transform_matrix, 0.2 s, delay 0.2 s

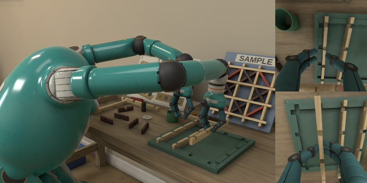R 600 -204 873, -4 1 -100, -58 81 4, 6, tips 0 -12 145, 12 11 146, -12 11 146. L 538 -35 868, -1 0 -100, 57 -82 -1, 21, tips 0 19 145, 12 -18 147, -12 -19 147. Base. Camera 128 -1171 1320, 18 94 -28, 98 -18 0
right matrix: -0.813 -0.581 -0.040 0.600 -0.582 0.813 0.015 -0.204 0.023 0.035 -0.999 0.873; gripper: 0.006; thumb: 0.000 -0.012 0.145; index: 0.012 0.011 0.146; middle: -0.012 0.011 0.146
left matrix: 0.820 0.572 -0.005 0.538 0.572 -0.820 0.005 -0.035 -0.001 -0.007 -1.000 0.868; gripper: 0.021; thumb: 0.000 0.019 0.145; index: 0.012 -0.018 0.147; middle: -0.012 -0.019 0.147
base: 0.000 0.000 0.000

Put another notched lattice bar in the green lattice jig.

right matrix: -0.809 -0.587 -0.037 0.610 -0.588 0.809 0.021 -0.192 0.018 0.039 -0.999 0.849; gripper: 0.000; thumb: 0.000 0.011 0.133; index: 0.012 -0.009 0.136; middle: -0.012 -0.010 0.136
left matrix: 0.820 0.573 -0.005 0.554 0.573 -0.820 0.006 0.029 -0.001 -0.008 -1.000 0.872; middle: -0.012 -0.018 0.147
